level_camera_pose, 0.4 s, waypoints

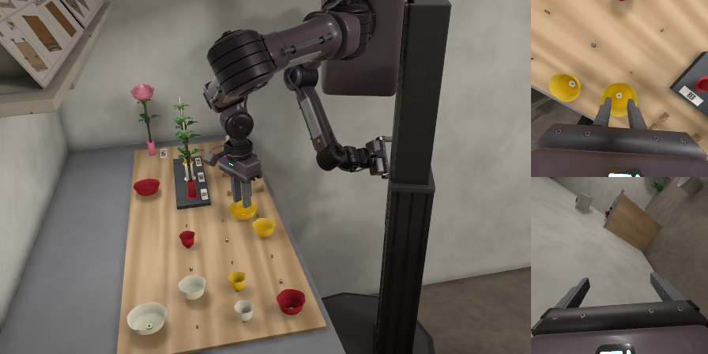R 431 719 1491, 91 18 37, 9 79 -61, 110. L -82 612 1055, 0 100 0, -66 0 75, 28. Base. Camera 1552, -2 46 89, 100 4 0
R608680623591518537509579439110 L479653514500600500434500575028 B500500500

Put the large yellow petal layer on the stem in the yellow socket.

L480658514500600500434500575041
